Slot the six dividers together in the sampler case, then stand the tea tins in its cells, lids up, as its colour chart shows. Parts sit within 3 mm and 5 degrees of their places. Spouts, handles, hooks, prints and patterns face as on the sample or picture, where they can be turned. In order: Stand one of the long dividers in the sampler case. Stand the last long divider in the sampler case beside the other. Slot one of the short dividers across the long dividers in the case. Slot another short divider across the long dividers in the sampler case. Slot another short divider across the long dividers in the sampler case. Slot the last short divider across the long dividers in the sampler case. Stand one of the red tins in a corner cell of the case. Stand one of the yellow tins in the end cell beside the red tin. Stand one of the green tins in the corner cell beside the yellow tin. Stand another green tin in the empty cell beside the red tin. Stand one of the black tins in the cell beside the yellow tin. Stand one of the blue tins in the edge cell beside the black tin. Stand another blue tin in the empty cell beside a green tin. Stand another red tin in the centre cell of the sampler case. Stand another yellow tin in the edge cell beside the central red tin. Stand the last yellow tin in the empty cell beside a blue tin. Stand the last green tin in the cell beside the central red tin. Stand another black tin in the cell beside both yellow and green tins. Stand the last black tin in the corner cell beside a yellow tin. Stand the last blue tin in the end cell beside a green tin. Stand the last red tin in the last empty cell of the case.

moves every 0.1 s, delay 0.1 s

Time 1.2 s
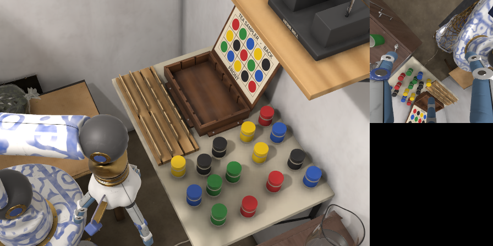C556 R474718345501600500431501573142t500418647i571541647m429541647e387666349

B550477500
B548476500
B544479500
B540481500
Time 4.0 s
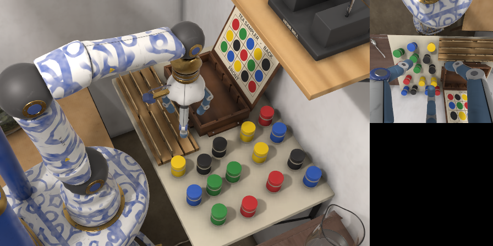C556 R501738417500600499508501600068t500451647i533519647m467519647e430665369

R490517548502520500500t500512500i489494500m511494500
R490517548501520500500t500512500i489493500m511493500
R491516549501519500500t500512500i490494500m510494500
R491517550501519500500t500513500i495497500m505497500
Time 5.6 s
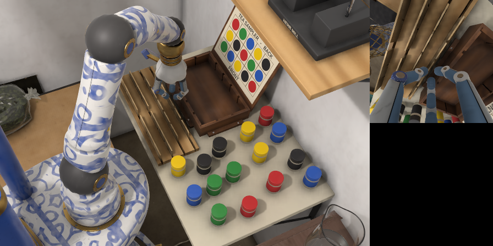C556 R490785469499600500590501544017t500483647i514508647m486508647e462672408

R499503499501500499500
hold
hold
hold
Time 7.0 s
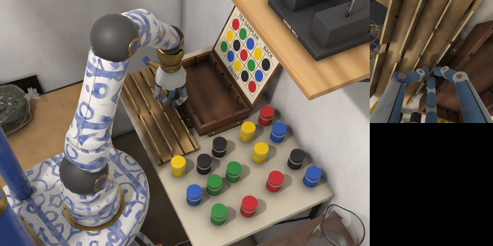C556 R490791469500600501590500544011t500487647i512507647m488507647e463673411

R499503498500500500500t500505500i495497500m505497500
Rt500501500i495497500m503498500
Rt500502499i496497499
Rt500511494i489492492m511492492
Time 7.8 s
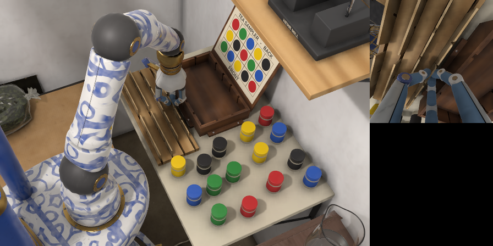C556 R490793469500600500590500544000t500491646i505504646m494504646e464674412

R500483500i475484478m526484478
R501473500
R505469502
R519475509
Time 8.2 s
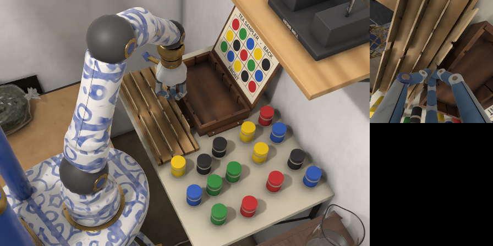C556 R491784469500600501590500544000t500491646i505504646m495504646e462672408

R535486516501500501500
R547495521
R550499522
R547502521501500500500
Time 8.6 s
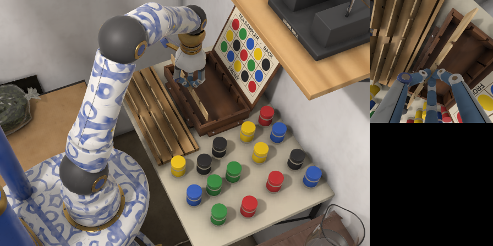C556 R506778477499600501590501544000t500491646i505504646m495504646e467674411

R541503519
R529504513
R516505507
R506505502501500499500
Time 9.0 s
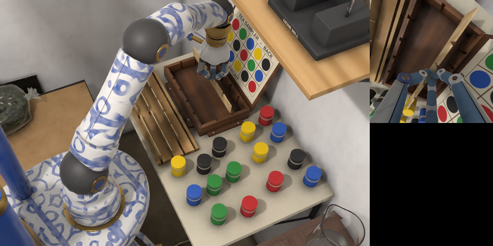C556 R521780484498600502590501544000t500491646i505504646m495504646e478683418

R501504500
hold
R498501499501500500500
hold
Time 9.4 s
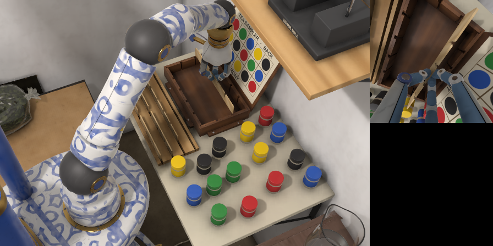C556 R522781485499600502590500544000t500491646i505504646m495504646e479684419

R499500499
hold
R498501499500500501500
R498503499
R498505499500500501500
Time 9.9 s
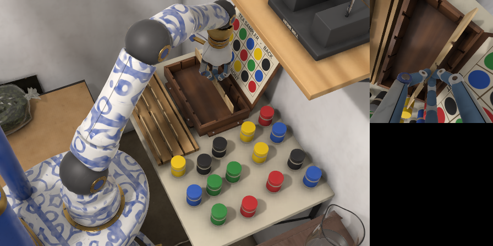C556 R522781485498600503590501544000t500491646i505504646m495504646e479684419

R499505498
R499504498499500500500
R500503497
R499503498499500499500
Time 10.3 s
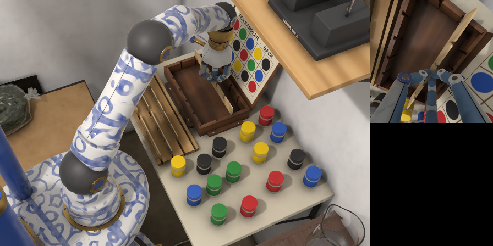C556 R522783484497600502590502544000t500491646i505504646m495504646e480685420

R499505499499500499500
R498508500
R499511500499500500500
R499515499
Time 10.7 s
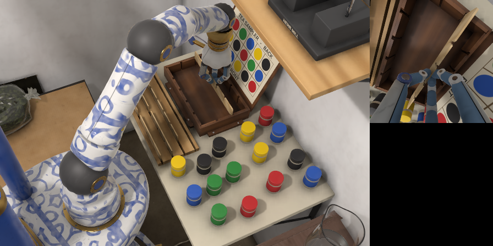C556 R522785485498600501590501544000t500491646i505504646m495504646e480686421

R499518499
R499514499500500499500
R499509499
hold
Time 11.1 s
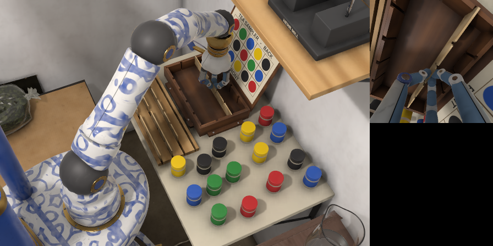C556 R522791485498600500590502544000t500491646i505504646m495504646e481689423

R499502498
Rt500522486
hold
R499501499t500517490i480487484m520487484
R499500499t500506497i493495496m507495496
Rt500499500i501500500m499500500
Rt500499500i501501500m499501500
Rt500499499i501501499m499501499
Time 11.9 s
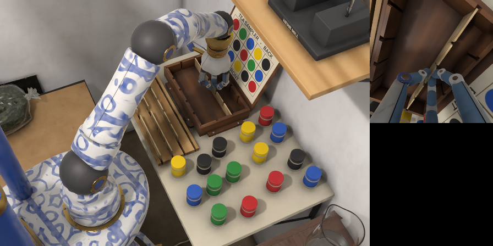C556 R522792485498600500590501544003t500489647i506505647m493505646e481689423

Rt500499499i501501499m499501499
R499499499t500497500i502501500m498501500
R499492499t500497500
R498485498i503501500m497501500
R492480495t500497500i506502500m495502500
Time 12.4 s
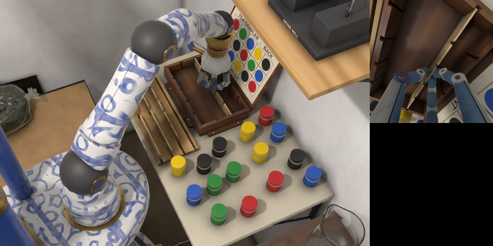C556 R522791485498600500590501544008t500486646i508507646m491507646e481688423

R484479492
R471484486m496501501
R459492480i502500501
R452497477500500500500
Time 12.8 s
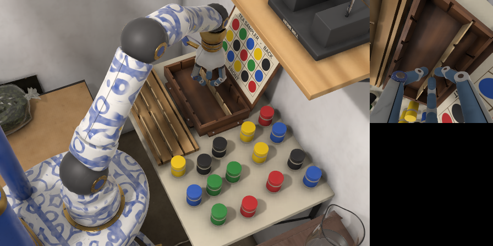C556 R516783482499600500590501544016t500484646i513509646m487509646e475682418

R451499477
R451501477500500500500
R452502477
R458504480500500500500
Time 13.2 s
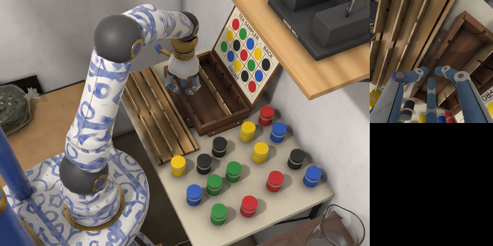C556 R496783472500600501590500544018t500483646i515508647m486508647e464673409

R467506484
R480509490
R491510495
R497508498
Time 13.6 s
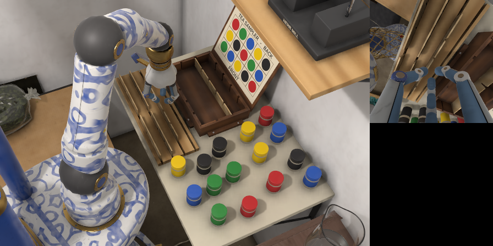C556 R483785465500600501590499544018t500483646i515508647m486508647e457669404

R499503499
hold
hold
R500507500
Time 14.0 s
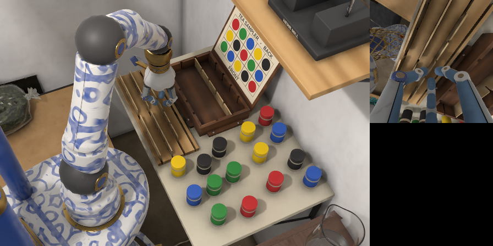C556 R482787465500600501590500544018t500483646i515508647m486508647e458670405

R500514500500500499500t500502500i497498500m502498500
R499516499t500505500i495497500m504497500
R499513499i495497500m505497500
R499507499t500505500i495497500m505498500
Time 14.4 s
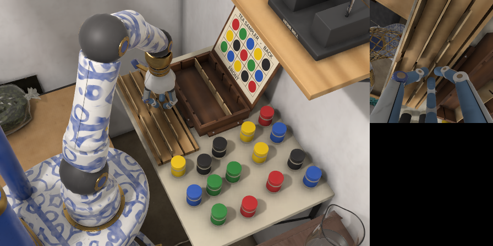C556 R483791465500600501590500544013t500486646i512507647m487507647e459671408

R499503499t500505500i495497500m505498500
Rt500499500i495497500m505497500
Rt500504498i494496496m505496497
Rt500513492i484490488m515490489
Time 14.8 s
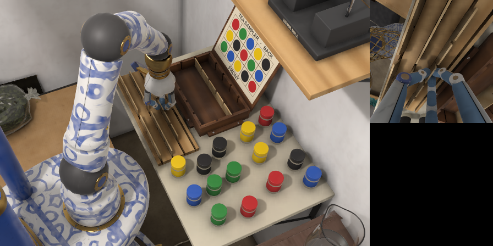C556 R482793465500600501590499544004t500489647i508505648m492505648e460672409

Rt500522487i476485480m524486480
Rt500523486i474484477m526485478
R499499499
R499493500
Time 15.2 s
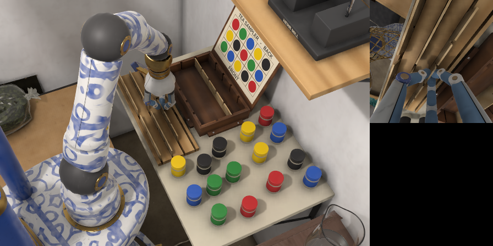C556 R482793465500600501590499544000t500491646i505504646m495504645e460672409

R500485500
R500475500
R504469501
R517474507
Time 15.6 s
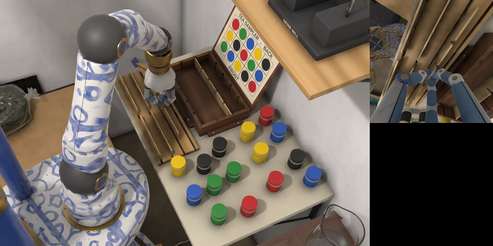C556 R483787465500600501590499544000t500491646i505504646m495504645e458670406

R531484514500501501500
R542494519501501501500
R546499521
R544501520502500500500e535522524
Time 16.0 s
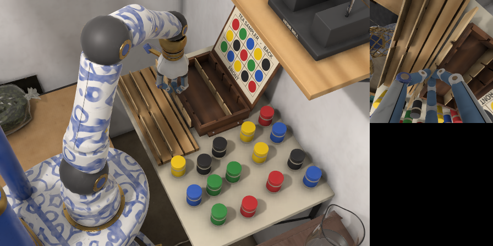C556 R494779471499600501590500543000t500491646i505504646m495504645e461671407

R538503516
R526504510
R513505506
R504505502
